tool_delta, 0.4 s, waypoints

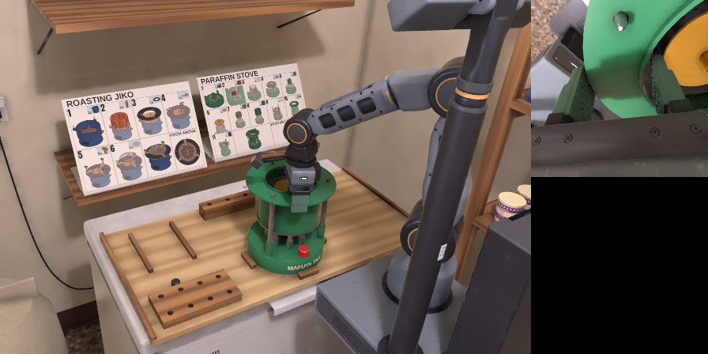R 110 679 1033, 0 100 0, -11 0 99, 60. Base. Camera 925, 3 52 86, 100 -5 0

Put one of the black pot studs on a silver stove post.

R500501488500500500502 B500500500
